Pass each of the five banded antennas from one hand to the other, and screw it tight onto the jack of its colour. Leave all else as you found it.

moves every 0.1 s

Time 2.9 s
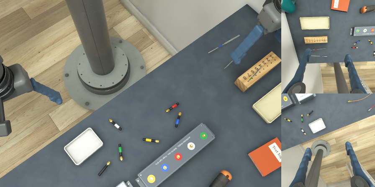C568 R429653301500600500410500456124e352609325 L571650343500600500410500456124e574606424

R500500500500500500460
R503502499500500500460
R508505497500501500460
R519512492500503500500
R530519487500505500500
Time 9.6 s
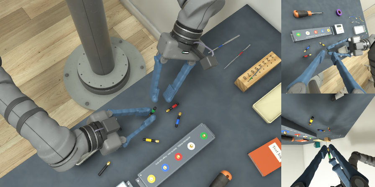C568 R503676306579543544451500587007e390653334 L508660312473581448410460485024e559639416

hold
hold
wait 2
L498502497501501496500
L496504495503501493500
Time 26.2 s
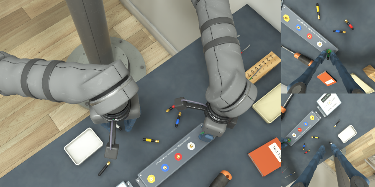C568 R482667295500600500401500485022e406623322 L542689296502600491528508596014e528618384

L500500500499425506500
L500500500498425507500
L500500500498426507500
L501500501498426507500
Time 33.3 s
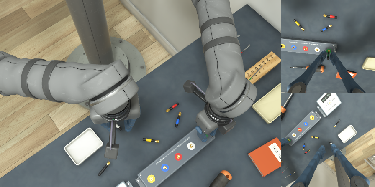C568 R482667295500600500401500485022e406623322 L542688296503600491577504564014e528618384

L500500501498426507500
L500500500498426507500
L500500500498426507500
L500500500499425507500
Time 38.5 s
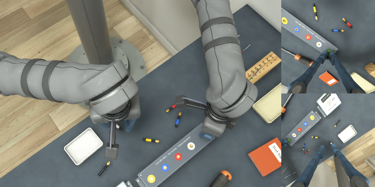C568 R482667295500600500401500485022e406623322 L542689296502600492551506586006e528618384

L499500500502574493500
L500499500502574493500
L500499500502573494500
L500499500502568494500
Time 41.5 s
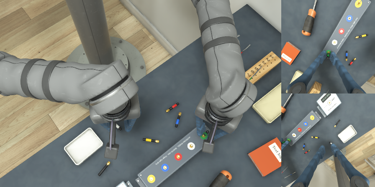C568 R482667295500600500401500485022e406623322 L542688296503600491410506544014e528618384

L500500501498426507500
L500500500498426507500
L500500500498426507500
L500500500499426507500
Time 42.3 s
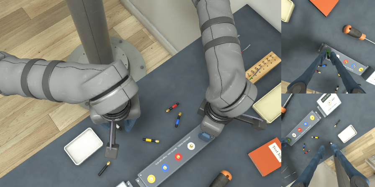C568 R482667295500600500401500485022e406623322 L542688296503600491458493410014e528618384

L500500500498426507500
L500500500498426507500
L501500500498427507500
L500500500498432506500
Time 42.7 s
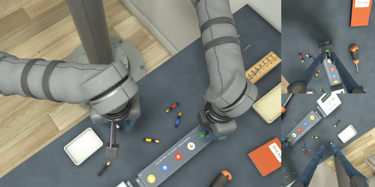C568 R482667295500600500401500485022e406623322 L542688296502600491525491404014e528618384

L499500500499441505486
L500500500499459503500
hold
hold
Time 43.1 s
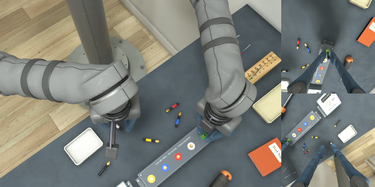C568 R482667295500600500401500485022e406623322 L542688296503600492571492430014e527619384

hold
hold
hold
hold
L500500500500503500500
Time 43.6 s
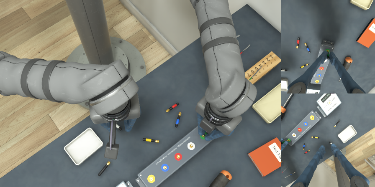C568 R482667295500600500401500485022e406623322 L542688296503600491572492431006e527619384

L500500500500515499500
L500500500501531498500
L500500500501549496500e501496500
L500500500502562494500
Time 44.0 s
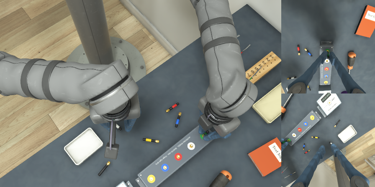C568 R482667295500600500401500485022e406623322 L542688296502600491552492415006e527618384

L500500500502569493500
L500500500502572493500
L500500500502574494500
L500500500502574494500
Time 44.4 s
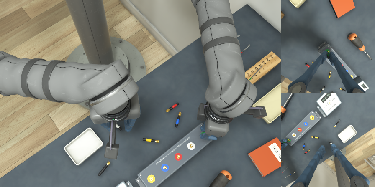C568 R482667295500600500401500485022e406623322 L542688296502600492470493405006e528618384

L500500500502575494500
L500500500502574493500
L500500500502574493500
L500500499502574493500
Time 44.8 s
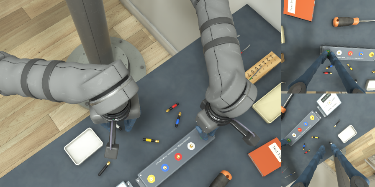C568 R482667295500600500401500485022e406623322 L542688296502600492411498454006e528618384

L500500499502574493500
L500500499502575493500
L500500499501575493500e504498501
L500500500502575494500
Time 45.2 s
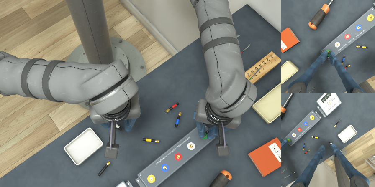C568 R482667295500600500401500485022e406623322 L542689296503600492405505532006e527618384

L500500500502574494500
L500500500502574493500
L499500499501574493500
L499500499501574493500
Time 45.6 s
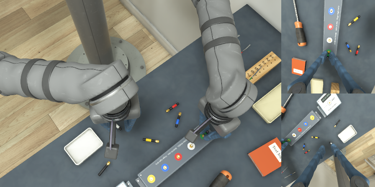C568 R482667295500600500401500485022e406623322 L542689296502600492447508585006e528618384

L499500499502575493500
L499500499502575493500
L499500500502575493500
L500500500502574494500
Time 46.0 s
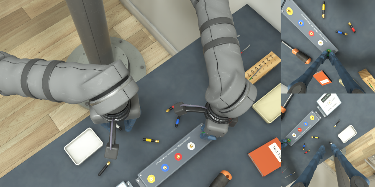C568 R482667295500600500401500485022e406623322 L542689296503600492534507594006e527618384

L500500500502574494500
L499500500502574494500
L499500500502574493500
L499500500501573494500
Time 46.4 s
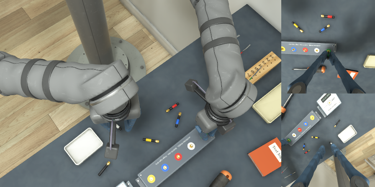C568 R482667295500600500401500485022e406623322 L542689296503600492591501542006e527618384

L500499500501568494500e503498501
L500499500501559495510
L500499500501541496508
hold
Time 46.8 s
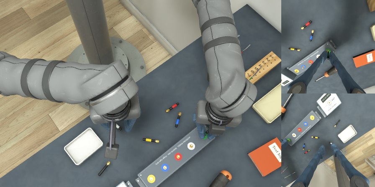C568 R482667295500600500401500485022e406623322 L542689296503600491599496484010e528618384

hold
L500500500
L500501500500501500500
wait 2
L500500500
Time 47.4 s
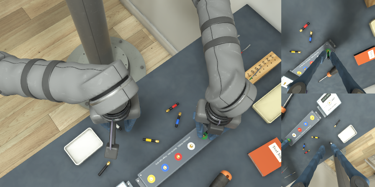C568 R482667295500600500401500485022e406623322 L542688296503600491598496479014e528618384

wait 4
L500500500500485502500
L500501500499468503500
L500502500499450505500
L500503500498438505500
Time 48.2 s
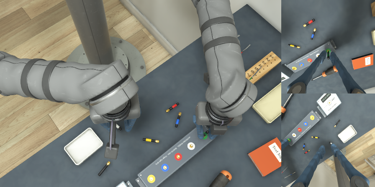C568 R482667295500600500401500485022e406623322 L542689296502600491600498504014e528618384

L500503500498431506500
L500503500498427506500
L500502500498426507500
L500502500498426507500
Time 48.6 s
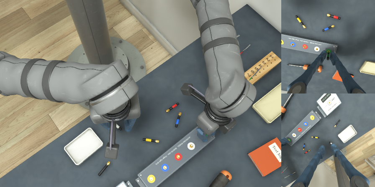C568 R482667295500600500401500485022e406623322 L542689296502600491570505571014e528619384

L500502500498426507500e501498500
L500503500498426507500
L501503500498425507500
L500503501498425507500
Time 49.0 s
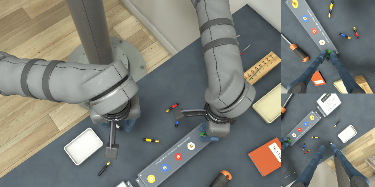C568 R482667295500600500401500485022e406623322 L542690296503600491498509600014e528619384

L500502500498426507500
L500502500498426507500
L500502500498426507500
L500503500498426507500
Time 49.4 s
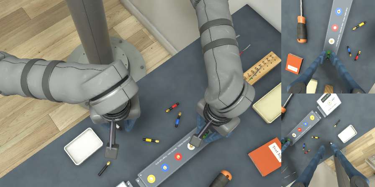C568 R482667295500600500401500485022e406623322 L542691296503600491427508568014e528619384

L500503501498426507500
L500503500498426507500
L500503500498426507500e501499500
L500503500498426507500
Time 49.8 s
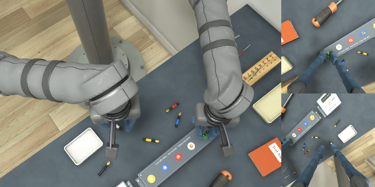C568 R482667295500600500401500485022e406623322 L542692296503600491400503496014e527620384

L500502500498425507500
L500502500497425508500
L499502500497426508500
L500503500497426508500
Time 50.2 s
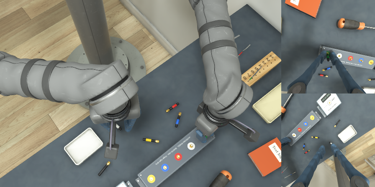C568 R482667295500600500401500485022e406623322 L542692296503599490433495426014e528620384

L500503500498426507500
L500503500498426507500
L500502500498426507500
L500502500497427507500
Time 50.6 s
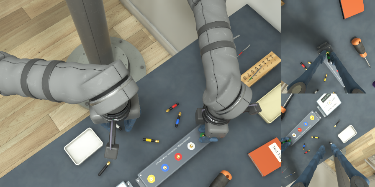C568 R482667295500600500401500485022e406623322 L542693296503600491505490401014e527621384

L500502500497432507500e503500501
L500502500498441506486
L501501500499459504500
hold
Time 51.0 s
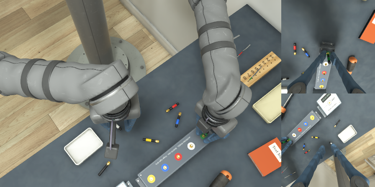C568 R482667295500600500401500485022e406623322 L542694296503599490566491425014e527621384

hold
L500500500
hold
L500500500500502500500
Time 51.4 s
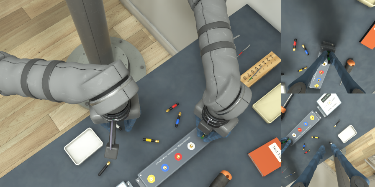C568 R482667295500600500401500485022e406623322 L542694296503599490572491431006e527620384

L500500500500513499500
L500500500500527497500
L500500500501543496500
L500500500501554494500
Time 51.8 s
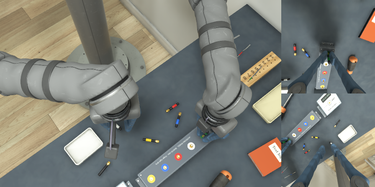C568 R482667295500600500401500485022e406623322 L542694296503599490555490417006e528621385

L500500500502561494500
L500500500502564493500
L500500500502565493500
L500500500502565493500
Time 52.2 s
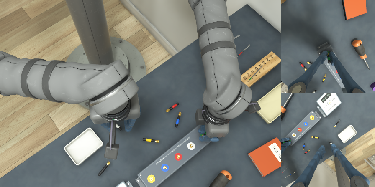C568 R482667295500600500401500485022e406623322 L542694296503599490492491401006e527621384

L500501500502565493500
L500501500502565493500
L500501500502565493500
L500501499502565493500
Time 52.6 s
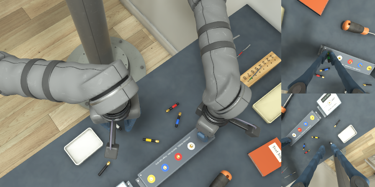C568 R482667295500600500401500485022e406623322 L542694296503599490430495429006e527621384

L500502499502565494500
L500502500502565494500e502498500
L500502500502565494500
L500502500502565493500
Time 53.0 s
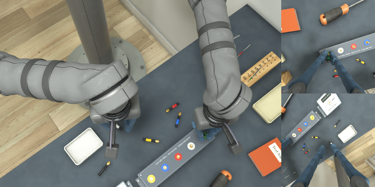C568 R482667295500600500401500485022e406623322 L542694296503599490400502490007e527621384

L500502500502565493500
L500503500502565493500
L500503500501560493500
L500503500501552494500
